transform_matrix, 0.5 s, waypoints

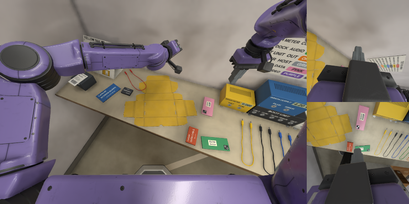R 470 -330 336, 0 0 -100, 0 -100 0, 0. L 654 -123 357, 76 -57 -31, -17 -63 76, 0. Base. Head 0 56. Camera 121 0 685, 56 0 -83, 0 -100 0
right matrix: 1.000 -0.001 0.000 0.470 -0.001 -1.000 0.001 -0.330 0.000 -0.001 -1.000 0.336; gripper: 0.000
left matrix: 0.628 -0.166 0.761 0.654 0.525 -0.632 -0.571 -0.123 0.575 0.757 -0.309 0.357; gripper: 0.000
base: 0.000 0.000 0.000
head: -0.001 0.978

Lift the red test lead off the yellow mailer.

right matrix: 1.000 -0.001 -0.001 0.470 -0.001 -1.000 0.001 -0.330 -0.001 -0.001 -1.000 0.336
left matrix: 0.882 -0.304 0.361 0.581 0.195 -0.462 -0.865 -0.172 0.429 0.833 -0.349 0.304
head: -0.003 0.977
